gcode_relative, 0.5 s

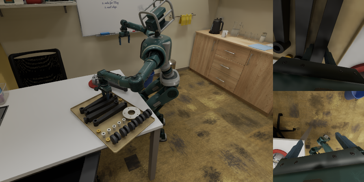R 368 -401 232, 1 0 -100, -70 -72 -1, 110. L 412 362 22, 0 0 -100, 80 -60 0, 36. Base. Camera 84 1297 733, 8 -83 -56, -100 -9 -1

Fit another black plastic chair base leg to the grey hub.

T2 G91 G1 X8.7 Y-41.4 Z53.9 A0.0 B0.1 C-24.6 S13.7
